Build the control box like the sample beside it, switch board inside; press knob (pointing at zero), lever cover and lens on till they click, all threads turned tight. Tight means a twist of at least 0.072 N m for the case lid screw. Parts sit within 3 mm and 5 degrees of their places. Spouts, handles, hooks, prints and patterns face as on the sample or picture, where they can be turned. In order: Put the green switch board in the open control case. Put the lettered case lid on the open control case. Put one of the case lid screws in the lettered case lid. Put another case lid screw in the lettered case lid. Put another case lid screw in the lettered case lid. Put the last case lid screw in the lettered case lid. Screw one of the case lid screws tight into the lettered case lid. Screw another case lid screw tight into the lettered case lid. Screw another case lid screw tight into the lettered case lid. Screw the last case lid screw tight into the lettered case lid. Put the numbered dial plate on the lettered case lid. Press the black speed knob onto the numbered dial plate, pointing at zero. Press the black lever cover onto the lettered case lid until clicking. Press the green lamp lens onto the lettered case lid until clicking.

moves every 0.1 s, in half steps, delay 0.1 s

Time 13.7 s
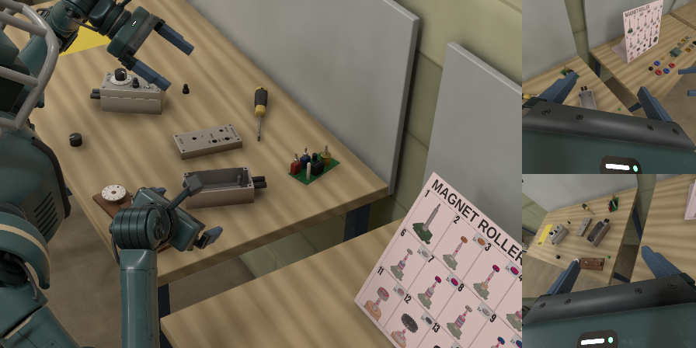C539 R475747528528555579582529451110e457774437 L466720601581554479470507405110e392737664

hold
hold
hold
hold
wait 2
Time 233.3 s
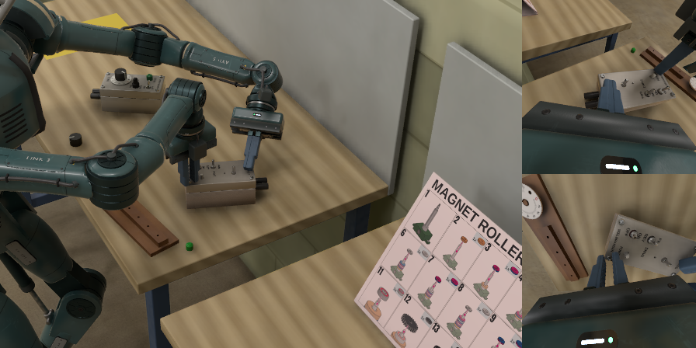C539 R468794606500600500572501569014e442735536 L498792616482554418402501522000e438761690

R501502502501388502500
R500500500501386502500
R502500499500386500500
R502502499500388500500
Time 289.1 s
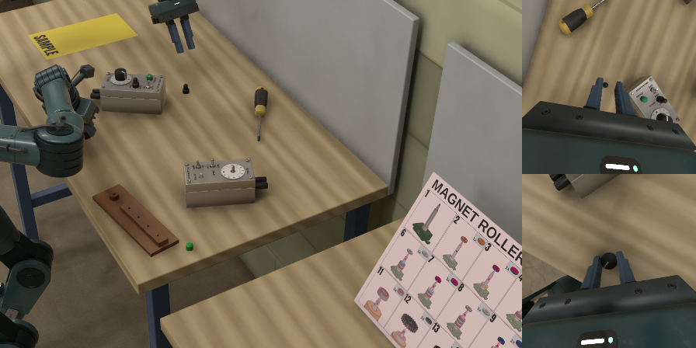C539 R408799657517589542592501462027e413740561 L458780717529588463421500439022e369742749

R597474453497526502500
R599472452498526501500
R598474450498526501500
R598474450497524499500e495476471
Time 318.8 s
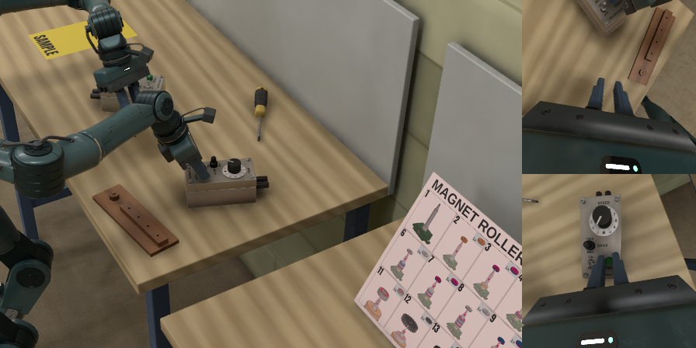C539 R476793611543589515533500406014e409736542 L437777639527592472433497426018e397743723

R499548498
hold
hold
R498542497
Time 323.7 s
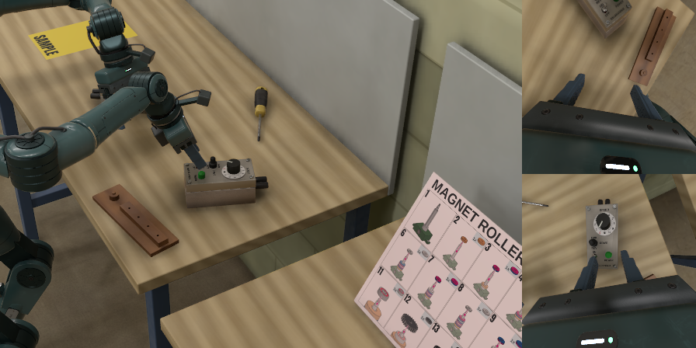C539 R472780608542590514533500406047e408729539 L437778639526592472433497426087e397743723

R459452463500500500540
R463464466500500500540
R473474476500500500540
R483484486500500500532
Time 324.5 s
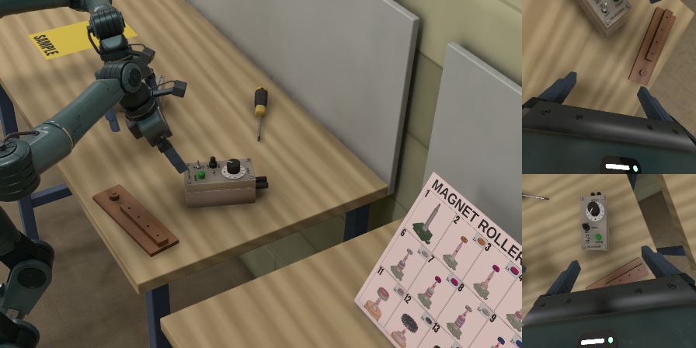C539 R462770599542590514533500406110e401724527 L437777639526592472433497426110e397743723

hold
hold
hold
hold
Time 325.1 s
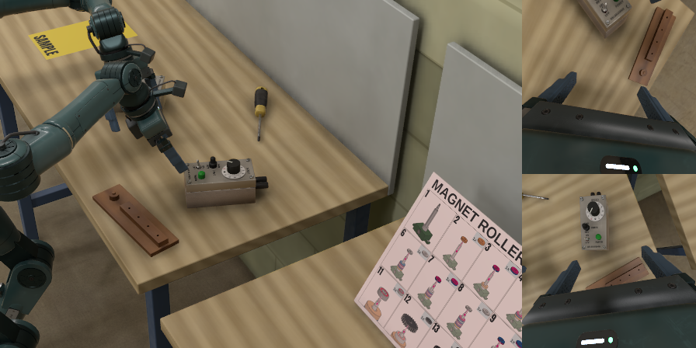C539 R462770599542590514533500406110e401724527 L437777639526592472433497426110e397743723

done
